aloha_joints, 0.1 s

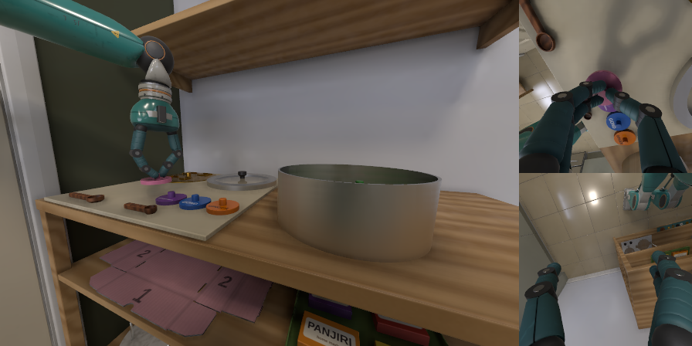R joints 128 128 -57 135 133 -111 -44, 247 -363 221, 0 1 -100, 0 100 1, 126, tips 0 -75 146, 12 74 147, -12 74 147. L joints 99 123 -74 121 -72 83 12, 355 452 69, -5 1 -100, 98 -18 -5, 0, tips 0 8 144, 12 -7 146, -12 -10 146. Torso joints 360. Base. Head 34 9. Camera 168 52 121, 82 56 -15, 57 -83 0
[1.733, 2.139, -1.288, 2.119, -1.254, 1.447, 0.216, 0.00, 0.000, 0.008, 0.144, 0.012, -0.007, 0.146, -0.012, -0.010, 0.146, 2.235, 2.239, -0.992, 2.358, 2.329, -1.940, -0.773, 1.00, 0.000, -0.075, 0.146, 0.012, 0.074, 0.147, -0.012, 0.074, 0.147, 0.360, 0.000, 0.000, 0.000, 0.601, 0.150]

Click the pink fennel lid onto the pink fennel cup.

[1.762, 2.016, -1.190, 2.125, -1.242, 1.535, 0.326, 0.00, 0.000, -0.005, 0.138, 0.012, 0.003, 0.141, -0.012, 0.002, 0.141, 2.235, 2.239, -0.993, 2.357, 2.329, -1.940, -0.773, 1.00, 0.000, -0.075, 0.146, 0.012, 0.074, 0.147, -0.012, 0.074, 0.147, 0.360, 0.000, 0.000, 0.000, 0.600, 0.150]
